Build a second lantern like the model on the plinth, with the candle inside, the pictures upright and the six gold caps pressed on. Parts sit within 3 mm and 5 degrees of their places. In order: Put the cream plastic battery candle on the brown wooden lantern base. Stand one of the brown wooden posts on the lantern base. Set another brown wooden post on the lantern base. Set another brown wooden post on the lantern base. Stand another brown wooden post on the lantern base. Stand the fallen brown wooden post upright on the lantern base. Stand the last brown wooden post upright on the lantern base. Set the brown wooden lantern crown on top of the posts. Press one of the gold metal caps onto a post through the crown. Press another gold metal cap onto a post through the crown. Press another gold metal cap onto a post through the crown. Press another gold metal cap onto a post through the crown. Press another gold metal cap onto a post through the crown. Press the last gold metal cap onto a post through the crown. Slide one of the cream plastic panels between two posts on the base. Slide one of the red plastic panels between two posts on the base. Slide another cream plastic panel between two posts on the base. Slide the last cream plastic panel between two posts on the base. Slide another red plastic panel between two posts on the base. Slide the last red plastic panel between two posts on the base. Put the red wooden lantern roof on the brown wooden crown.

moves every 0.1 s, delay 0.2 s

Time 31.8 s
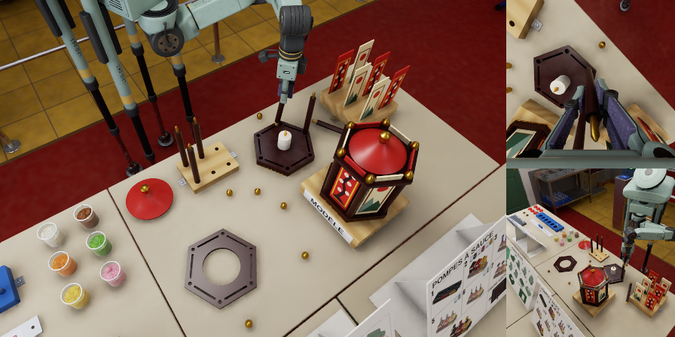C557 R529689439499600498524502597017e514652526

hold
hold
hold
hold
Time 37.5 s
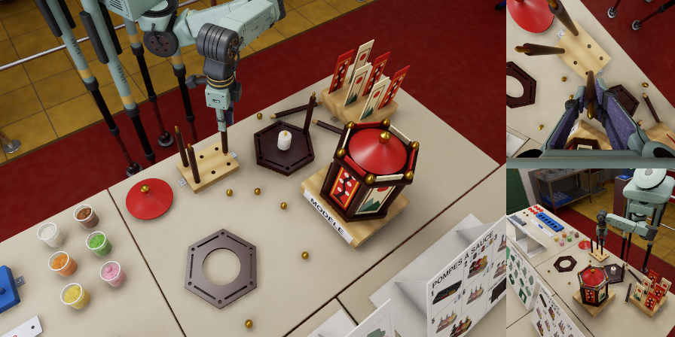C557 R488676401499600500523500597016e515643482

R555500491
R555500490
R555502490
R551505492
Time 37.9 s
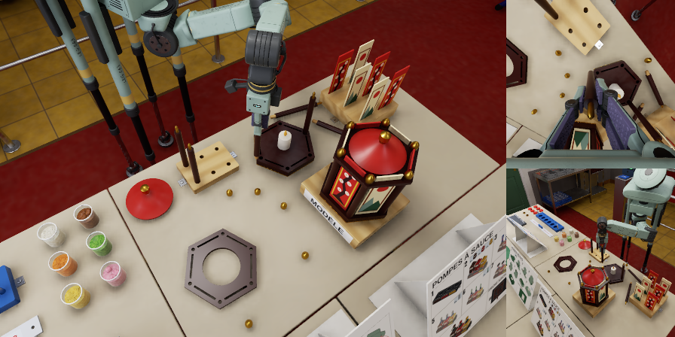C557 R511676397499600501523499597016e516646481

R535514494
R516521497
R504517498
hold
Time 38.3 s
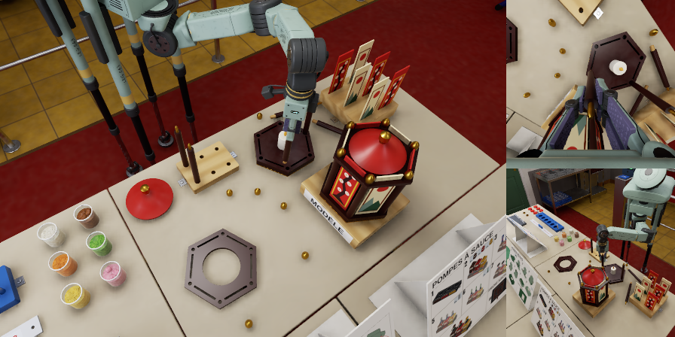C557 R531679394499600501523499597016e516648477

hold
hold
R500505499e500499501
R500511499e500497503
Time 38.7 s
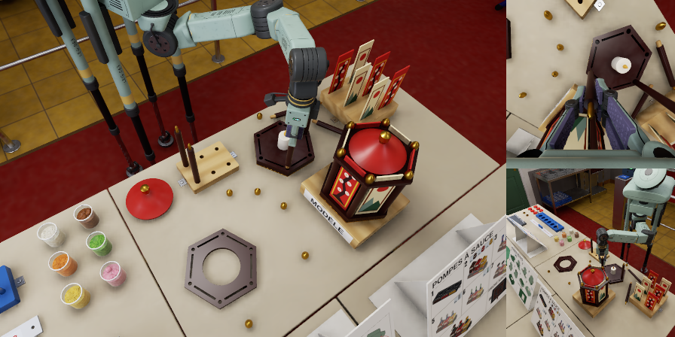C557 R532683394500600501523499597016e517650477

R500514499e500497504
R500513500e500498504
R500508500
hold
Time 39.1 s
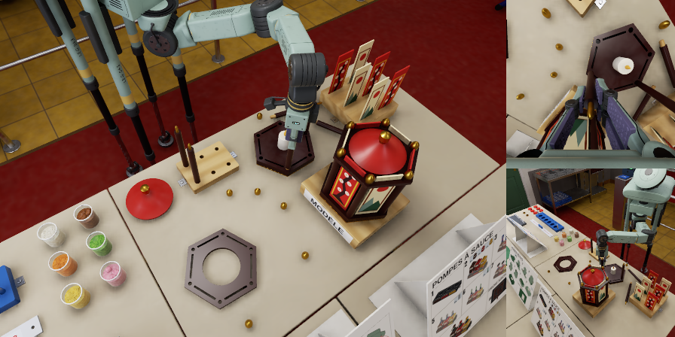C557 R532687393500600501523499597016e517649478

hold
R500501499500500500517
hold
hold
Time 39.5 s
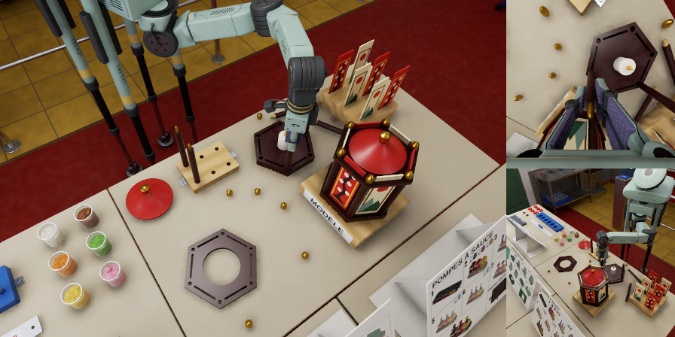C557 R532688394500600501523499597016e517649479

hold
hold
hold
hold
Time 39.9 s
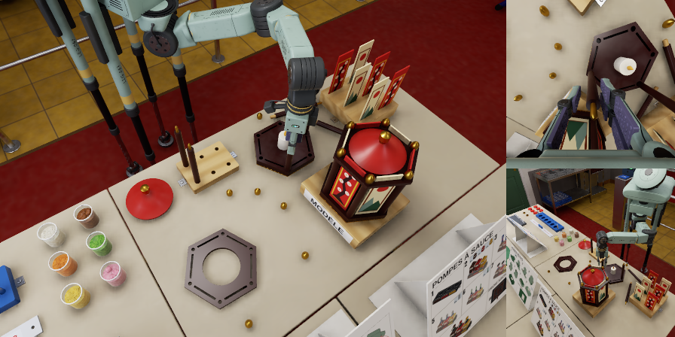C557 R532688393500600501523499597033e517649479

hold
R500489500
R500477500
R499462500
R498455500
R487457498
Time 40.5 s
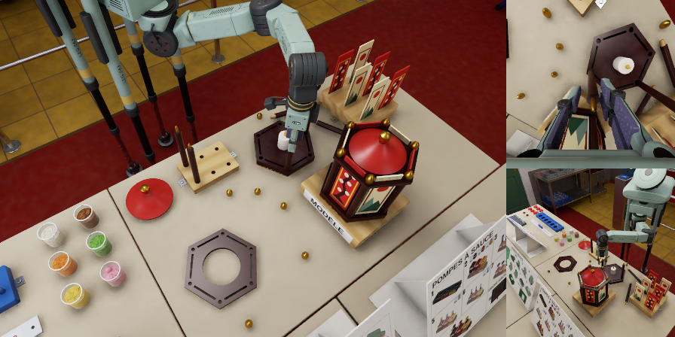C557 R532684393500600501523499597033e516647478

R472468496
R460484494
R451495492
R448501491
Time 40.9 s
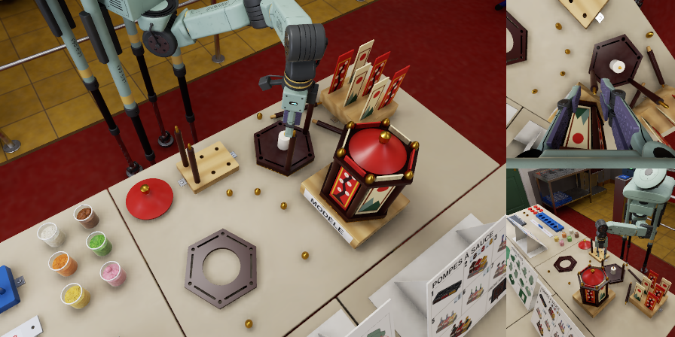C557 R527668393500600501523499597033e512639475

R447501491
R447501492499499501500
R446501492
R448501492
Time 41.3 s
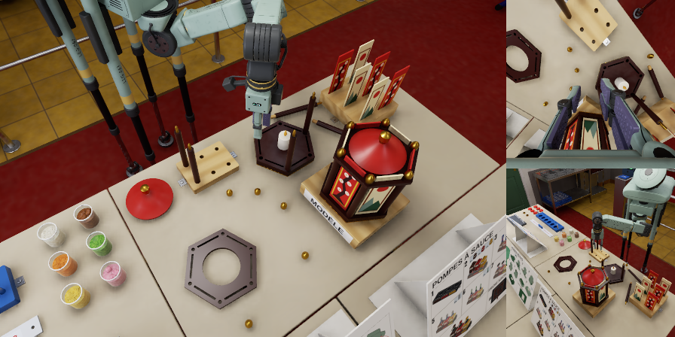C557 R506666389501600501523499597033e510637473

R447500491
R448501491
R449502491
R457509493
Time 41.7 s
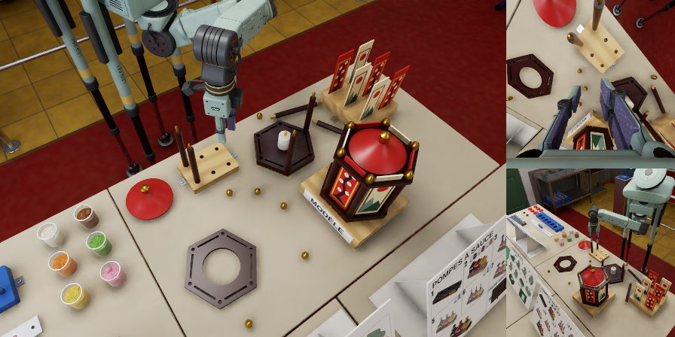C557 R484667386501600500522500598033e507634468

R467516495e497506486
R482523497e506518489
R494527499499500500500e510522494
R500529500e509517500
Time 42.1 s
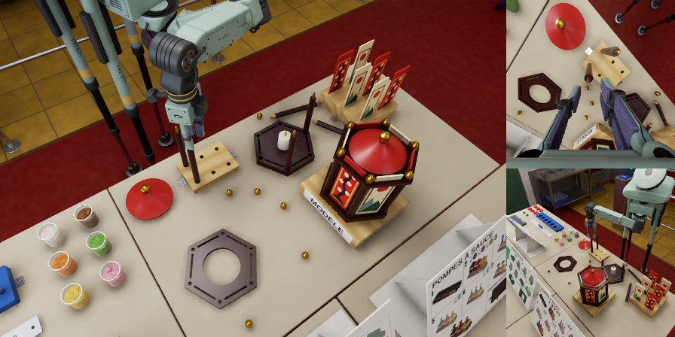C557 R466670383501600500522500598033e503633461

R501529500
R501526500
R500523500
R500514500
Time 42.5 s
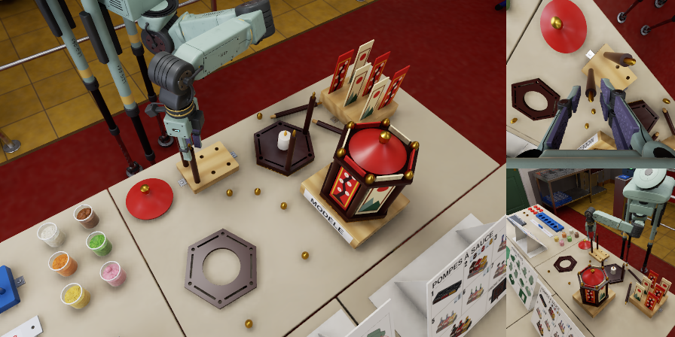C557 R464682382501600499522500598033e507641460

R500505500
hold
hold
R500500500500500500467
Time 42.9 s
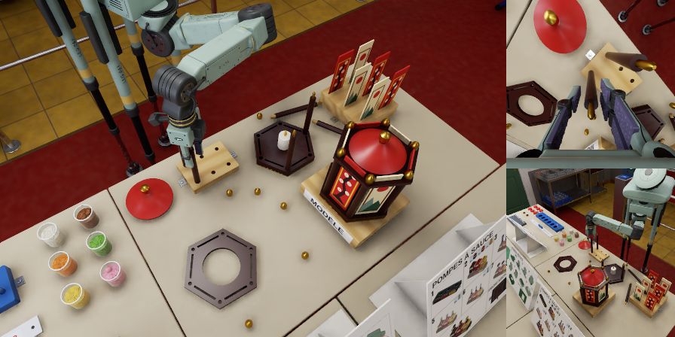C557 R464688382501600499522500598033e508644460

hold
hold
hold
hold
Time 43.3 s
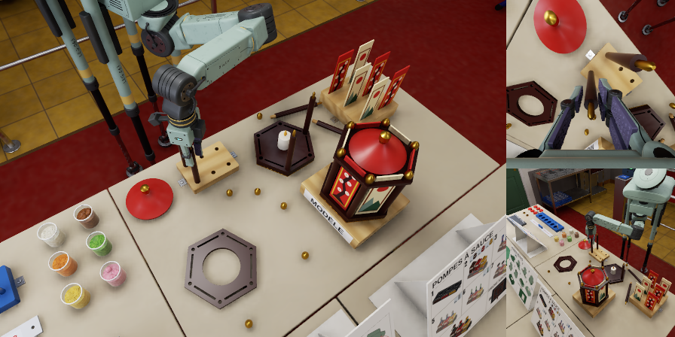C557 R464688382501600499522500598022e508644460

hold
R500493500
R500483500
R505474505
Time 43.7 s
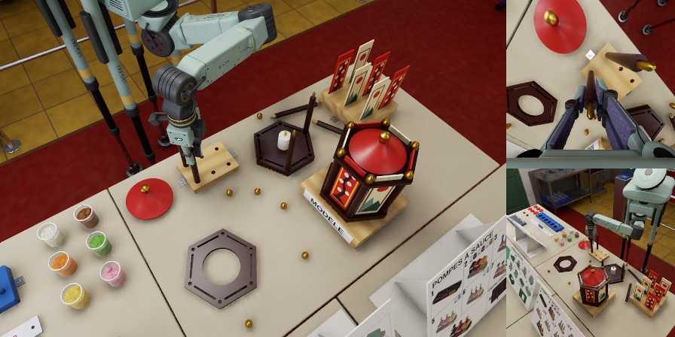C557 R464688382501600499522500598016e508644460

R515472514
R526476525
R534488532
R538496535
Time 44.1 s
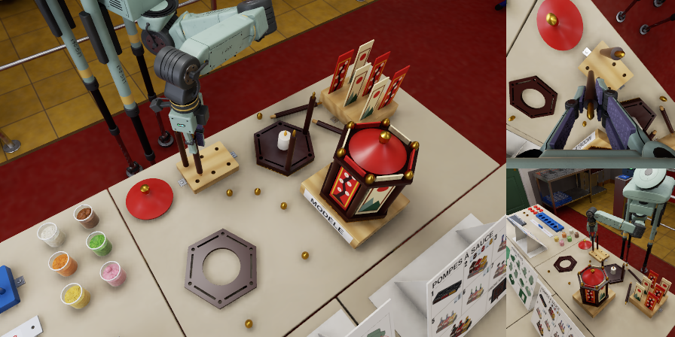C557 R468678386501600499522501598016e508640463

R539499536
R540498538
R539498537
R540498537e506506542
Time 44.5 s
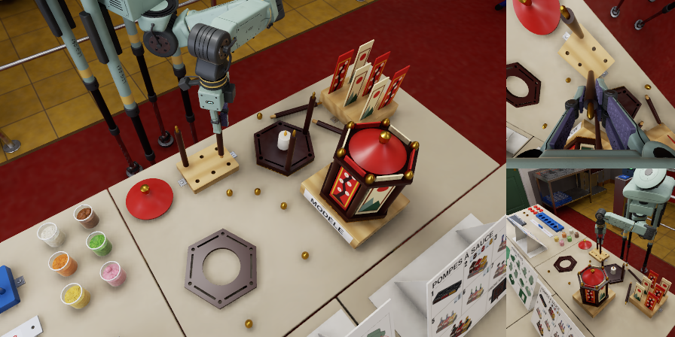C557 R484676401500600499522501598016e514642480

R539498537e499495546
R538499536501499500500e497495544
R538501536e498503540
R530509528
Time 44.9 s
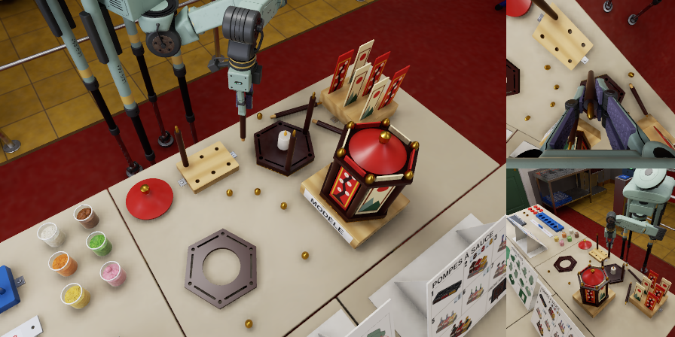C557 R500675416500600499522501598016e516644498

R516517515e500508519
R505517505e499501509
R501510501e499498504
hold
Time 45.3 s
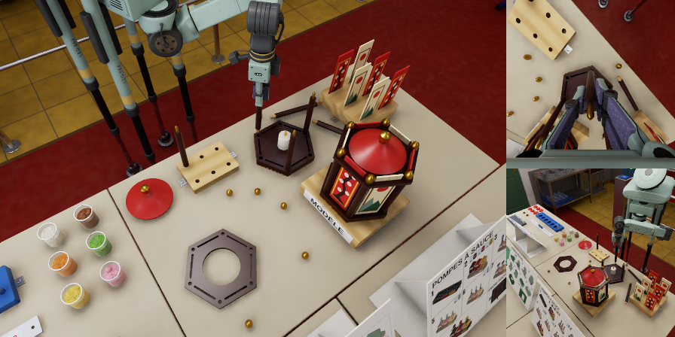C557 R510679426500600500521500598016e516646511

hold
hold
R500507499
R500515499
R500519499
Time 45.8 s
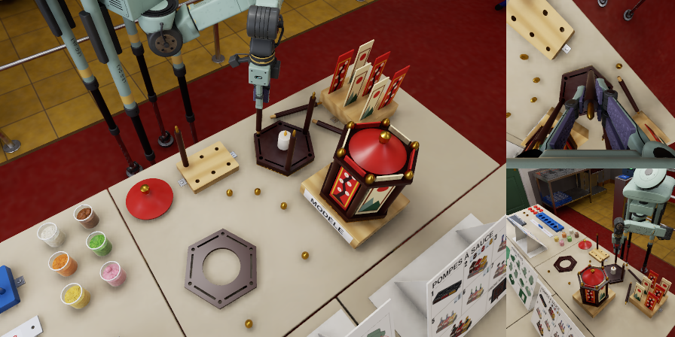C557 R510681426500600500521500598016e516646512

R500517500
R499511500
hold
hold
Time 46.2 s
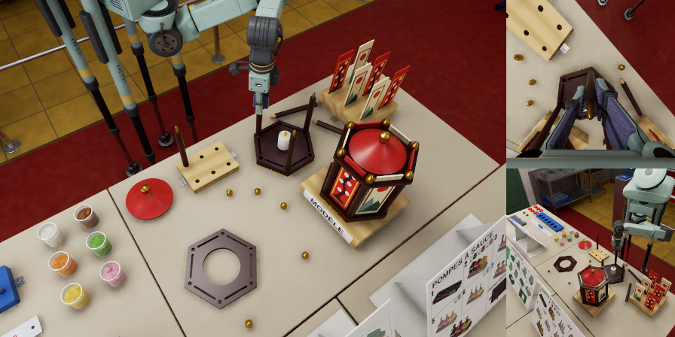C557 R510687426501600500521500598016e517649513

hold
R500501500500500500517
hold
hold
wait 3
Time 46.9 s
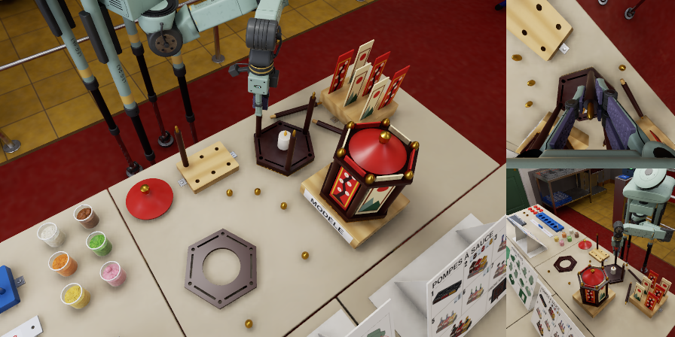C557 R510688426501600500521500598016e517649513

hold
R500500500
hold
hold
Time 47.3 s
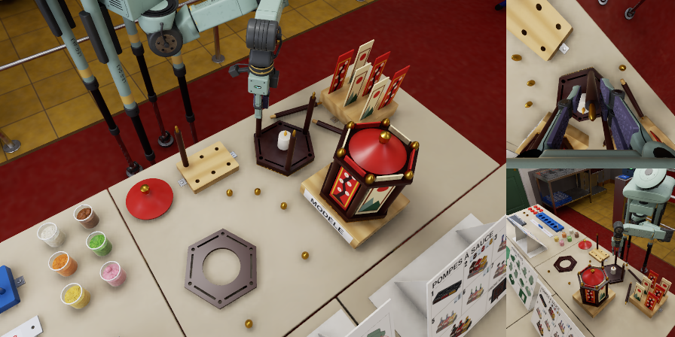C557 R510689426501600500521500598033e517649513

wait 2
R500488500
R500474500
R500460500
R498453499
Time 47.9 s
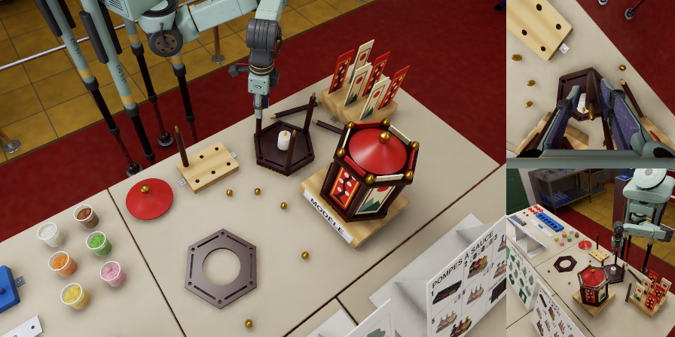C557 R510687426501600500521500598033e517649513

R486458492
R471471485
R458486479
R453497476e494484474
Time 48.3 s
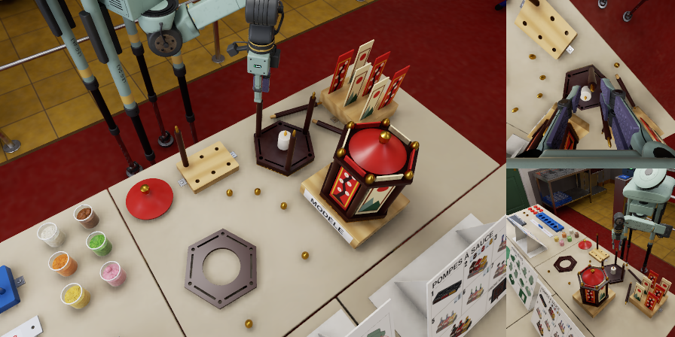C557 R508670425501600499521500598033e514640509

R451501475e493484471
R450501474500500501500e493487467
R451501474e498499460
R450502474e496501457
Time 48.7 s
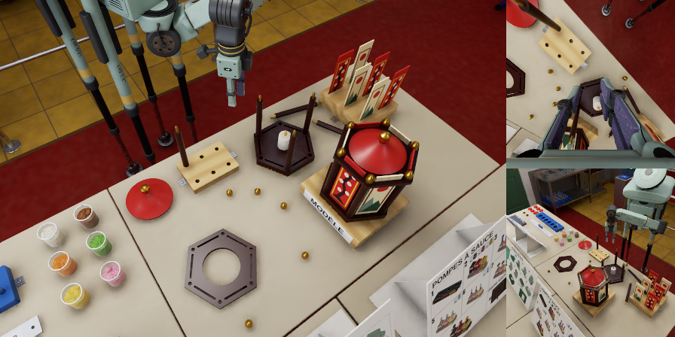C557 R490666415501600500521500598033e511633498

R450502474e495504454
R452502475e492504454
R457507478e491503461
R464514481
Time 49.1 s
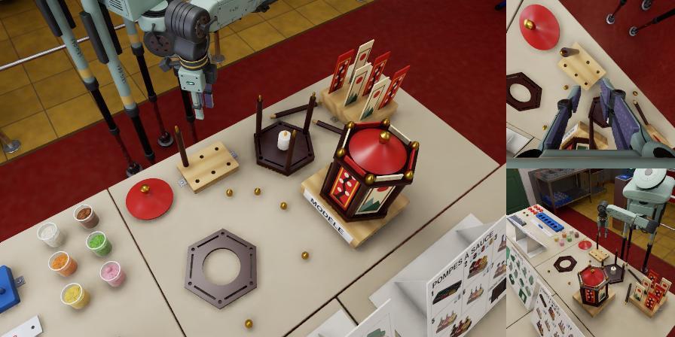C557 R469667404501600500521499598033e509632480

R479521489
R493527496
R500531500
R501530500
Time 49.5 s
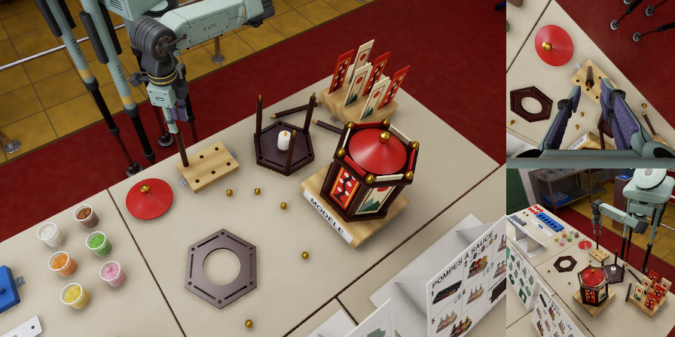C557 R454672397501600500521499598033e506633467

R500527500
R501524501
R501515501
R500505500
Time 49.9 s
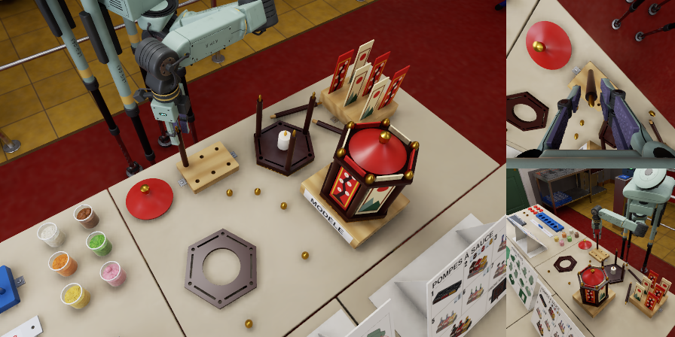C557 R454684397500600500521500598033e509638467

hold
hold
R500500500500500500467
hold
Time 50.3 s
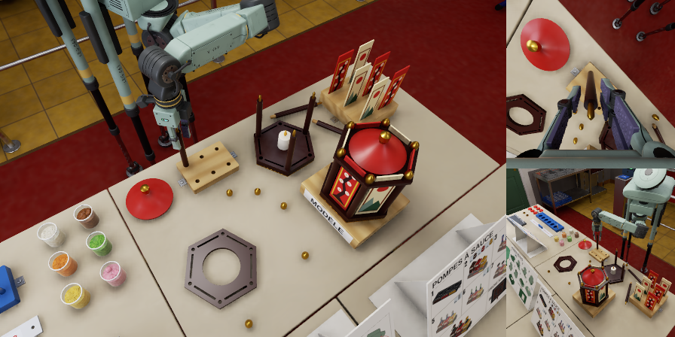C557 R454688397500600500521500598033e509640467

hold
hold
hold
hold
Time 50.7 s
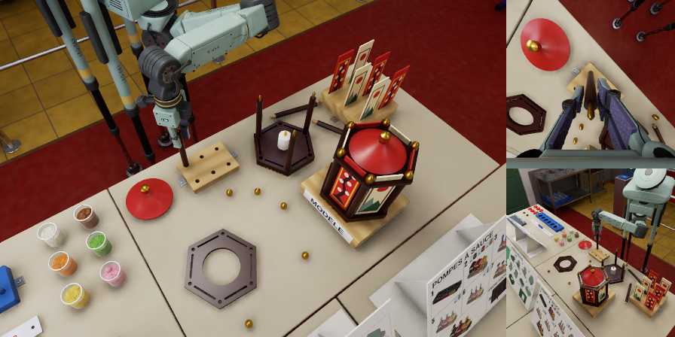C557 R454688397500600500521500598019e509640467

R500498500
R500489500
R502479500
R511473501
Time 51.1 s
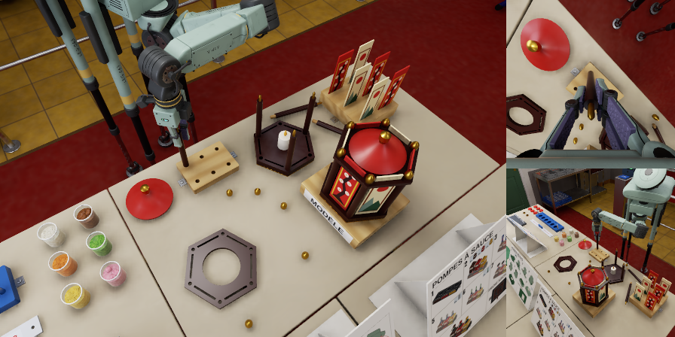C557 R454688397500600500521500598016e509640467

R522473503
R536480504
R546491505
R551498506
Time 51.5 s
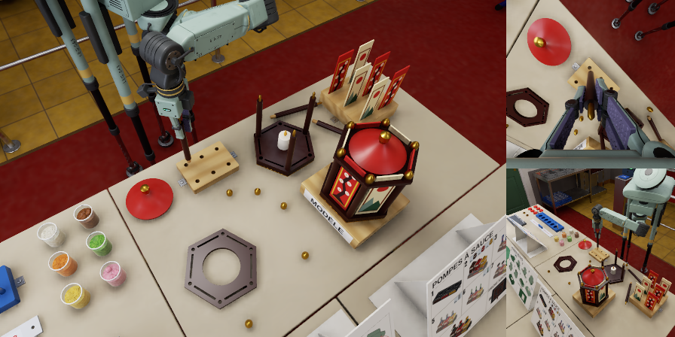C557 R459678397500600500521500598016e509637470

R552499507
R550498506
R550497506
R551498506
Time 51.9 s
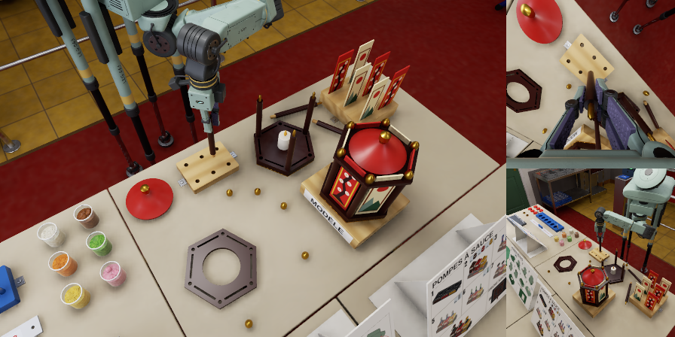C557 R479676400500600500521500598016e513641479

R550499506
R548501505
R543505505
R527513503
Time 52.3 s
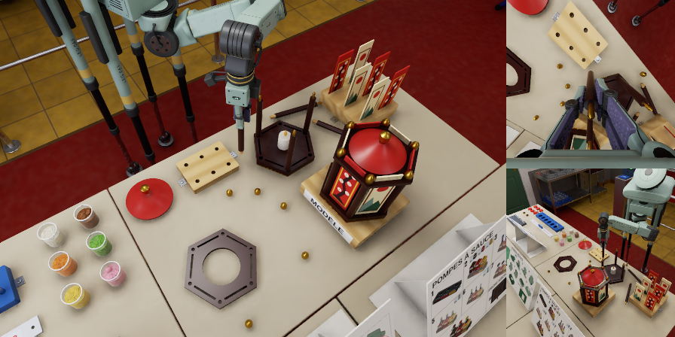C557 R499675402500600500521500598016e516644486

R512518501
R502514500
hold
R499500500
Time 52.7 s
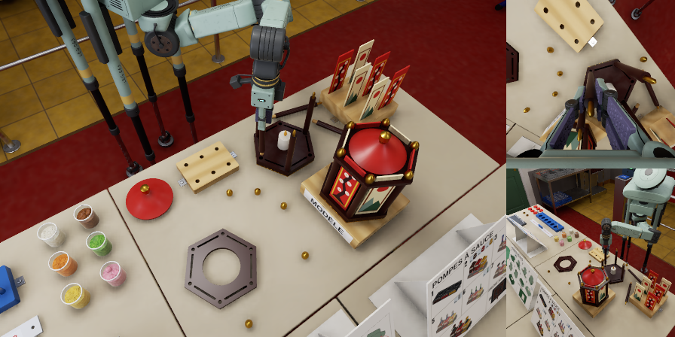C557 R512679404500600500521500598016e518648489

hold
hold
hold
R500507500e500499503
R500515500e499496506
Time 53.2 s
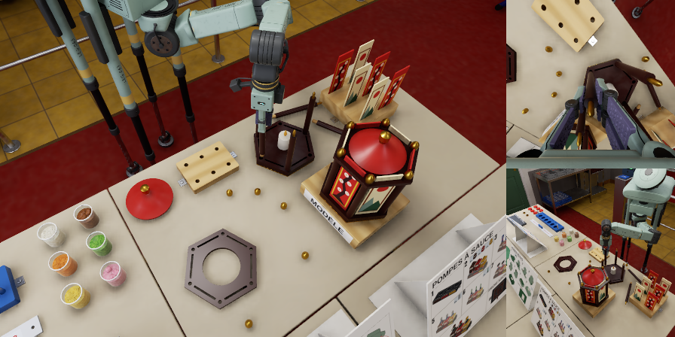C557 R512681404500600500521500598016e518649489

R500519500e499495508
R500518500e500498506
R501518500e501503504
R502514500
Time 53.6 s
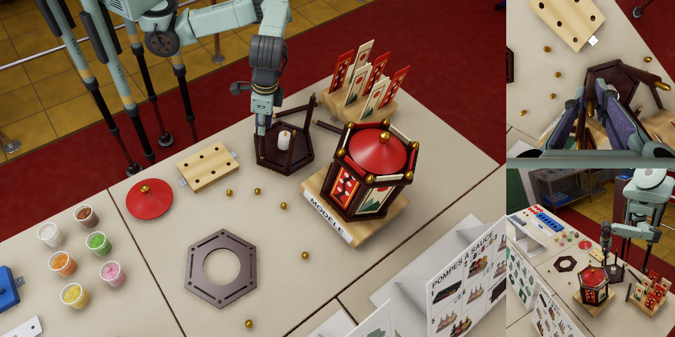C557 R511684404500600500521500598016e517647491

hold
hold
R501500500
R501492500
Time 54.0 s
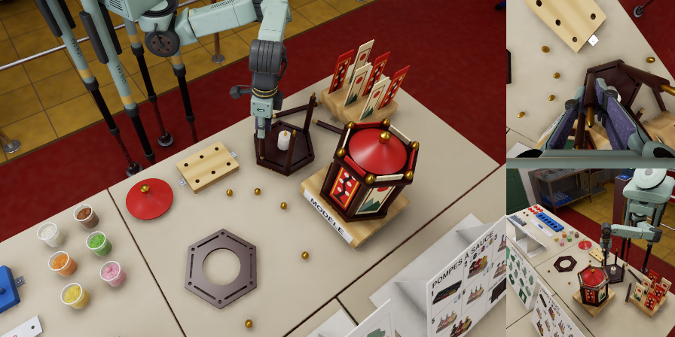C557 R512687404500600500521500598016e517647491

R501484500
R499481500
R499488500
hold
